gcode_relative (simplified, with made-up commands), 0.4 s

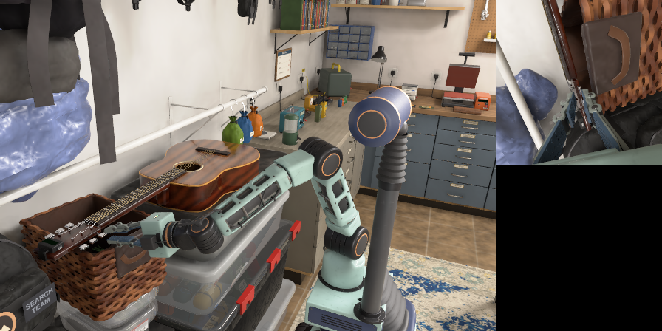R 548 444 1060, 97 -1 -25, -25 0 -97, 16. Camera -148 1193 1622, 37 -86 -35, -91 -41 3

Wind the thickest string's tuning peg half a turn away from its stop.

G91 G1 X17.3 Y-0.6 Z-5.4 A0.0 B0.0 C0.5 S16.1
